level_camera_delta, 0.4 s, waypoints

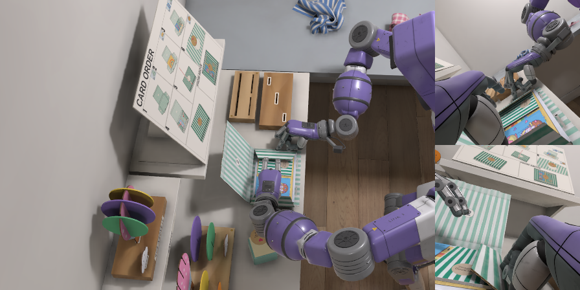R 56 1580 981, -68 71 -20, -73 -60 33, 0, tips 21 44 81, 17 47 124, 6 44 74, -10 40 66. L 35 1546 835, 5 89 46, -10 46 -88, 85, tips 16 22 117, 21 -114 119, 5 -41 64, -13 -116 116. Base. Camera 1596, -7 84 53, 100 9 0

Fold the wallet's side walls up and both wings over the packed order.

R501504497500499499500t500501500i502489496m500500500r500500500 L501499502502500500498t499498501i500500500m500500500r500500500
